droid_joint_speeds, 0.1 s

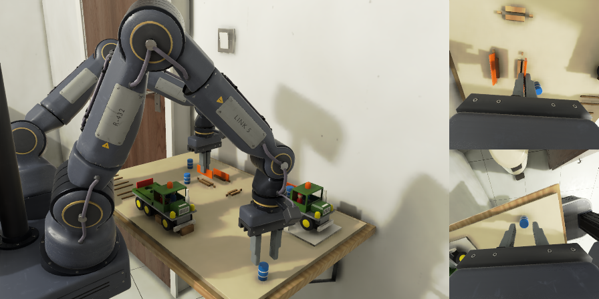R joints 25 15 -10 111 -20 44 -97, 344 -426 72, 0 0 -100, -97 26 0, 36. L joints -17 55 5 72 -26 63 -56, 559 37 70, 0 -1 -100, -100 0 0, 3. Torso joints 433. Base. Camera -162 -840 531, 64 69 -33, 74 -67 2

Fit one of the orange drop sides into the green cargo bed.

[0.00, 0.00, 0.00, 0.00, 0.00, 0.00, 0.00, 0.68, -0.28, -0.56, 0.03, 0.92, 0.02, -0.23, 0.45, 1.00, -0.001, 0.000, 0.000, 0.00]
